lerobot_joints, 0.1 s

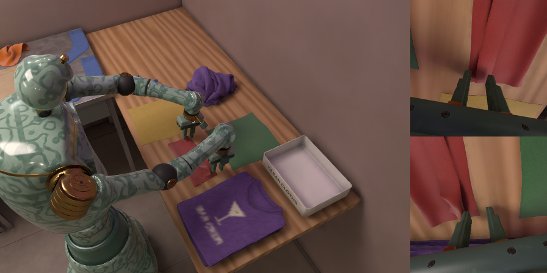R joints 59 -8 -15 41 144 128 60, 569 -112 830, -16 0 -99, 99 2 -16, 26. L joints 73 12 -79 54 109 -108 -13, 538 113 829, -19 0 -98, -98 -2 19, 26. Torso joints 336. Base. Camera 198 -813 1984, 27 58 -77, 89 -45 -3
{"right_j1.pos": 59.0, "right_j2.pos": -8.4, "right_j3.pos": -15.0, "right_j4.pos": 41.0, "right_j5.pos": 143.5, "right_j6.pos": 127.8, "right_j7.pos": 59.8, "right_grip.pos": 24, "left_j1.pos": 72.6, "left_j2.pos": 12.3, "left_j3.pos": -79.2, "left_j4.pos": 54.5, "left_j5.pos": 109.3, "left_j6.pos": -108.0, "left_j7.pos": -13.3, "left_grip.pos": 23, "t1.pos": 335.9, "forward.pos": 0.0, "left.pos": 0.0, "turn_left.pos": 0.0}

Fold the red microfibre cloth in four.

{"right_j1.pos": 58.2, "right_j2.pos": -8.6, "right_j3.pos": -14.2, "right_j4.pos": 42.6, "right_j5.pos": 143.2, "right_j6.pos": 125.3, "right_j7.pos": 61.0, "right_grip.pos": 27, "left_j1.pos": 72.8, "left_j2.pos": 12.0, "left_j3.pos": -78.8, "left_j4.pos": 53.6, "left_j5.pos": 106.4, "left_j6.pos": -105.7, "left_j7.pos": -15.1, "left_grip.pos": 27, "t1.pos": 336.0, "forward.pos": -0.1, "left.pos": 0.0, "turn_left.pos": 0.0}
